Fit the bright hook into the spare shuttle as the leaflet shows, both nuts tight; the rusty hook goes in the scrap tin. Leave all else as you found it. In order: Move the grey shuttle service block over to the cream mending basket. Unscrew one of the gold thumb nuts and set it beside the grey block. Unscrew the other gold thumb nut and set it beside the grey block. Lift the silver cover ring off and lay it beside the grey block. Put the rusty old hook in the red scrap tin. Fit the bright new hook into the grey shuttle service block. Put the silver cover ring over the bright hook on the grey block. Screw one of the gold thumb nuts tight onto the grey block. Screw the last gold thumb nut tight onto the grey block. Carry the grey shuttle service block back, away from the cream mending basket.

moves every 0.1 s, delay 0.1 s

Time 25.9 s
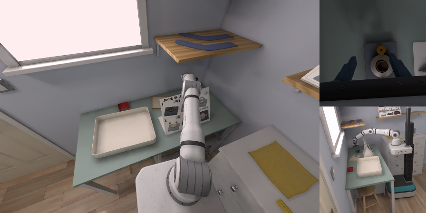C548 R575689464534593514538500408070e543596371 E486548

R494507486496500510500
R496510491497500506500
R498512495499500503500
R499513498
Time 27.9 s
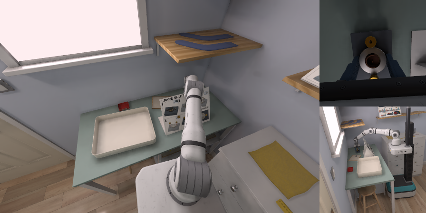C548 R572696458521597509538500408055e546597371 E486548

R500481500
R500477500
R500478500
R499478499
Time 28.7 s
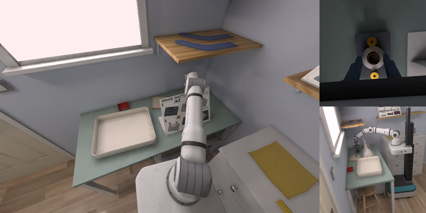C548 R572688459521597510538501408044e546591370 E486548

hold
R500507499499500500540
R500499499500500500540
R500501499500500500540
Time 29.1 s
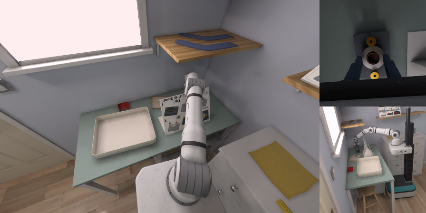C548 R572690459521597509538500407044e546593370 E486548

R500500500500500500540
R500500499500500500540
R500500500500500500536
R500500500
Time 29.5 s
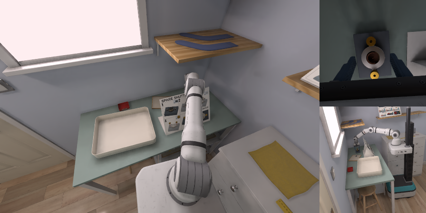C548 R572690459521597509538500408077e546592370 E486548

hold
hold
hold
hold
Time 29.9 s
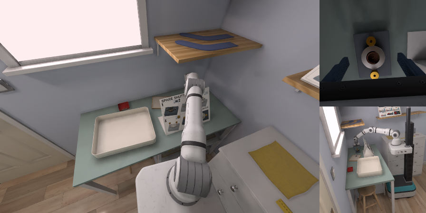C548 R572690459521597509538500408104e546593370 E486548

hold
R500507499501499498500
R501515500501499496500
R500518500501499496500
R500515501501499497500
R500512499
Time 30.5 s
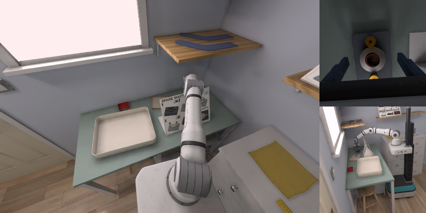C548 R572695459524596510539500408104e545595371 E486548

R500512499
R500511500
R500512500
R500511500
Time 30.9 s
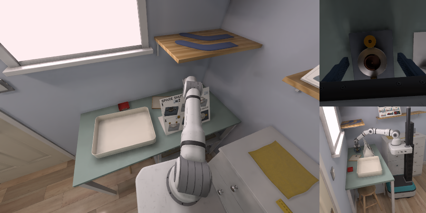C548 R572700459525596511540500408104e545598371 E486548

R500509500
R500505500
hold
hold
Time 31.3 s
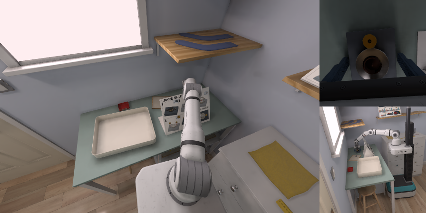C548 R572704459525596511540500408104e545601372 E486548

R500500500500500500471
hold
hold
hold
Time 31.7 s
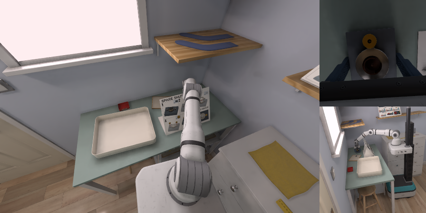C548 R572704459525596511540500408090e545601372 E486548

hold
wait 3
R500497499
R500495499
R500493499
